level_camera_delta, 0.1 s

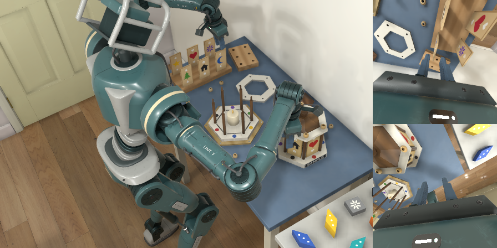R 183 1171 947, 0 100 0, 14 0 -99, 36. L -7 1249 1546, 12 99 7, -49 0 87, 25. Base. Camera 1413, -9 74 66, 99 12 0

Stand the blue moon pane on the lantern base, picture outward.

R500500500 L499506502500500499500 B500500500
